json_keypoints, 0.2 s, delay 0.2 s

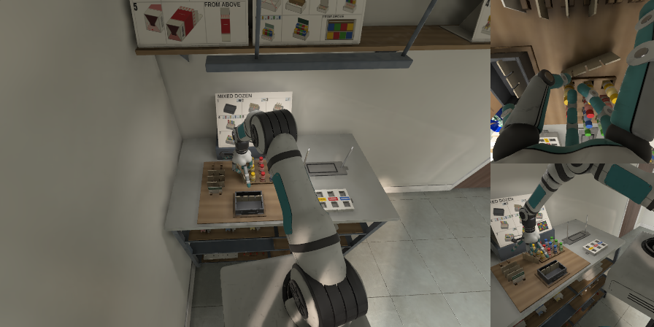R 691 74 105, 0 0 -100, 44 -90 0, 18, tips 0 -17 147, 112 -36 129, 10 13 147, -10 14 147, -112 -37 129. Base. Camera 20 174 961, 63 -11 -77, -17 -99 0
{"arm": {"points": [690.9, 73.9, 225.0, 682.8, 91.5, 105.0, 699.4, 57.3, 104.9], "thumb": [0.0, -17.0, 147.0], "index": [112.3, -36.3, 129.3], "middle": [10.4, 13.4, 146.9], "ring": [-10.0, 13.8, 146.7], "little": [-112.2, -36.6, 129.4]}, "base": [0.0, 0.0, 0.000]}

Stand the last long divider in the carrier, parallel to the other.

{"arm": {"points": [723.6, 77.1, 197.6, 718.5, 96.1, 77.7, 727.4, 58.8, 77.6], "thumb": [0.0, -17.1, 147.0], "middle": [10.5, 13.4, 146.8], "ring": [-9.8, 13.8, 146.8], "little": [-112.6, -36.2, 129.9]}}
